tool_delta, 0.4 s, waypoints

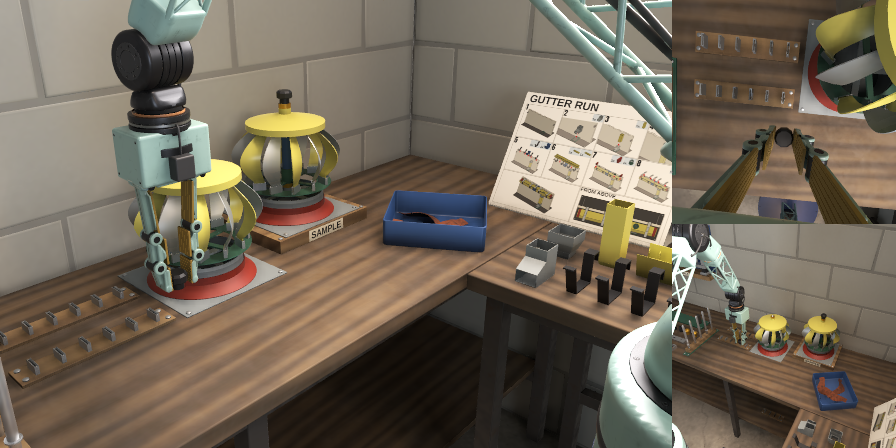R -264 471 950, -1 100 0, 71 0 70, 33. Base. Camera 1371, 0 38 92, 100 1 0

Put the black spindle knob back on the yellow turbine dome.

R560552375500499509490 B500500500
